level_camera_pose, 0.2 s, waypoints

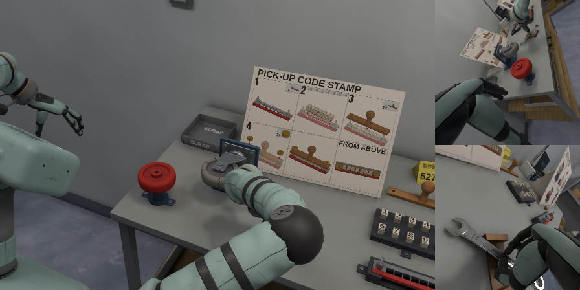R 174 813 712, -1 100 0, 100 1 -8, 3, tips 15 28 91, 15 49 92, 5 37 53. L -372 626 864, 0 100 -1, -96 0 -27, 81, tips 13 10 103, 18 -89 104, 3 -90 105. Base. Camera 1682, 2 60 80, 100 -3 0
R544703428499600500600501492003t500500500i500500500m500500500 L407656466500600499404500473081t500500500i500500500m500500500 B500500500

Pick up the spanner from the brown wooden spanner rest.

R544700429500600499599500489000t501505498i501496498 L407657466500600500404500472081
